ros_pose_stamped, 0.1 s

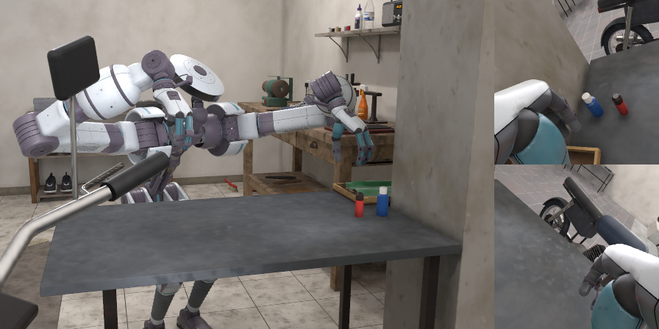R 673 -365 1034, 0 -1 -100, 98 -18 0, 36, tips 23 19 141, 23 97 142, 9 54 93. L 871 146 971, -1 0 -100, -99 -15 1, 62, tips 21 -17 153, 30 -99 155, 6 -100 155. Base. Camera 1997 -1156 1297, -77 60 -20, 62 79 0
right_pose: {position: {x: 0.6729, y: -0.3648, z: 1.0345}, orientation: {x: 0.769, y: 0.639, z: -0.003, w: 0.003}}
right_gripper: {position: 0.0356}
right_thumb: {thumb_x: 0.0227, thumb_y: 0.0195, thumb_z: 0.1410}
right_index: {index_x: 0.0232, index_y: 0.0965, index_z: 0.1425}
right_middle: {middle_x: 0.0085, middle_y: 0.0544, middle_z: 0.0929}
left_pose: {position: {x: 0.8712, y: 0.1461, z: 0.9705}, orientation: {x: 0.759, y: -0.651, z: -0.002, w: 0.002}}
left_gripper: {position: 0.0624}
left_thumb: {thumb_x: 0.0214, thumb_y: -0.0167, thumb_z: 0.1532}
left_index: {index_x: 0.0298, index_y: -0.0992, index_z: 0.1548}
left_middle: {middle_x: 0.0060, middle_y: -0.0997, middle_z: 0.1548}
base: {forward: 0.0000, left: 0.0000, turn_left: 0.000}

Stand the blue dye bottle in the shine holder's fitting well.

right_pose: {position: {x: 0.6727, y: -0.3646, z: 1.0345}, orientation: {x: 0.769, y: 0.639, z: -0.002, w: 0.003}}
right_gripper: {position: 0.0359}
right_thumb: {thumb_x: 0.0226, thumb_y: 0.0194, thumb_z: 0.1410}
right_middle: {middle_x: 0.0085, middle_y: 0.0547, middle_z: 0.0928}
left_pose: {position: {x: 0.9210, y: 0.1202, z: 0.9711}, orientation: {x: 0.752, y: -0.659, z: 0.000, w: 0.002}}
left_gripper: {position: 0.0622}
left_thumb: {thumb_x: 0.0215, thumb_y: -0.0169, thumb_z: 0.1532}
left_index: {index_x: 0.0298, index_y: -0.0996, index_z: 0.1548}
left_middle: {middle_x: 0.0059, middle_y: -0.1005, middle_z: 0.1547}
